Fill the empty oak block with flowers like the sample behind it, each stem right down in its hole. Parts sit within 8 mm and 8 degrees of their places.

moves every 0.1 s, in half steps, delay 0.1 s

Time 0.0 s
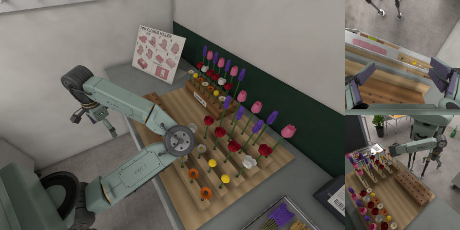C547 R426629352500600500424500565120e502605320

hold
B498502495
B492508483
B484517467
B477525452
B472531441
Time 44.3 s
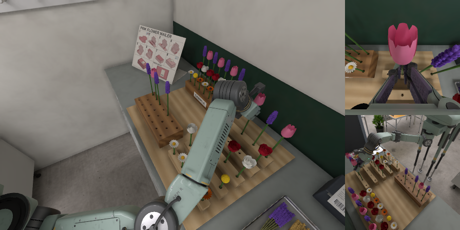C547 R575611354562571534548500412005e490605266

R475456521
R455458536
R438462548
R424466557
R415468562e490482533
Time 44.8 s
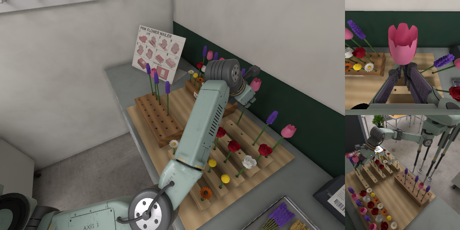C547 R569599359562571534548500412004e488598271

R414472565
R410478566
R409484562
R405486563
R406490561
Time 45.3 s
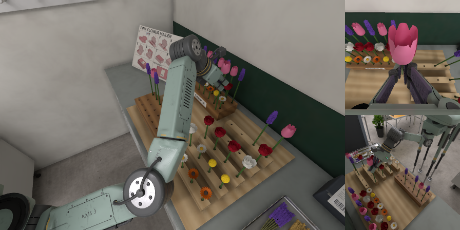C547 R543592378562571534548500412004e484592281

R403492558
R399496553
R398502549
R396508543
R397514532e486500534
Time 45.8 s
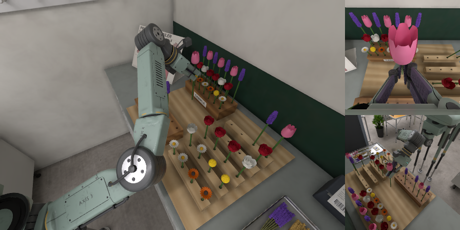C547 R517590392562571534548500412004e479588291

R406522517
R415530503
R422536488
R435540477
R451538474
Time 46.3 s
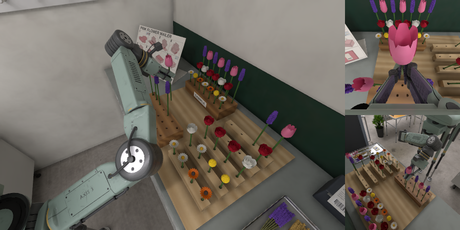C547 R492596396562570534548500412004e478589296

R467532477
R484520482
R493510492
hold
hold
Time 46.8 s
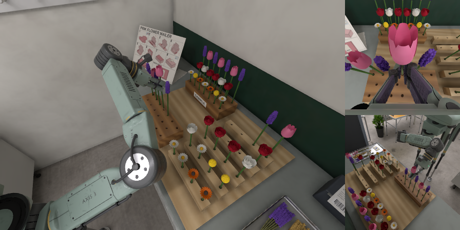C547 R484603391562570534548500412004e480591293

hold
R502504499
R502512499
R502526499
R500536500
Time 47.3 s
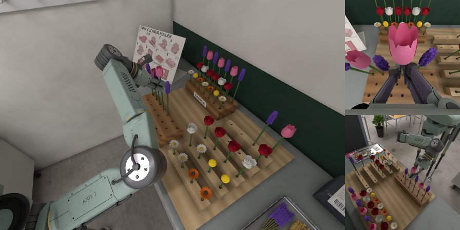C547 R484604391562571534548500412004e481592292

R500546500
R500552500
R500546500
R500532500e508522499
R500516500
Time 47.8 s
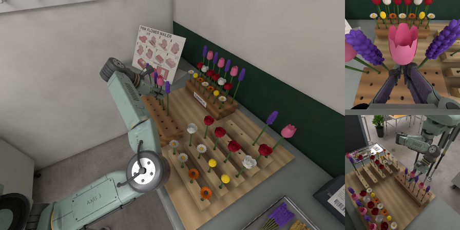C547 R484616391562571534548500412004e483597291

hold
hold
hold
R500500500500500500518
hold
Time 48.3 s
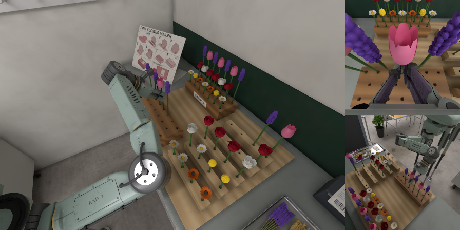C547 R484618391562571534548500412004e484599292

hold
hold
hold
hold
R492494496
R478484491
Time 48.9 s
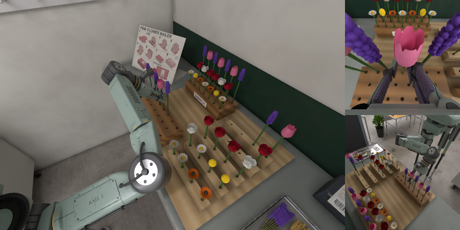C547 R484618391562571534548500412024e484599292

R465474484
R461468477
R471468470
R487468456e499466465
R509470444e503462440
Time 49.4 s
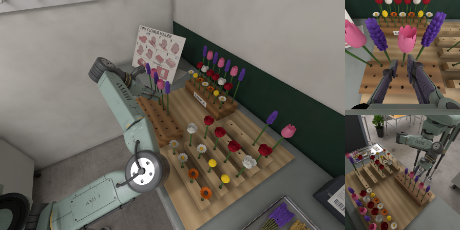C547 R477612386562571534548500412024e483595291

R529472435
R549478433
R568480431
R580482429
R585484434
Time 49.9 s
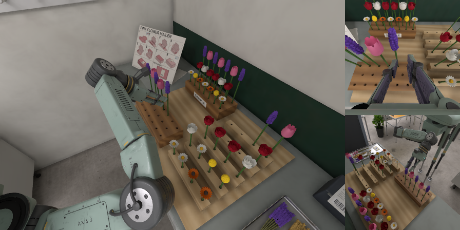C547 R486605369562571534548500412024e485591272

R594486439
R597488444
R600492446
R602496447e504532448
R600498452
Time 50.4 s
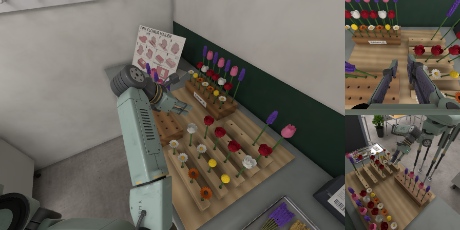C547 R511601353562571534548500412024e487597252

R603502455
R604506459
R605510461
R606516464
R603522468
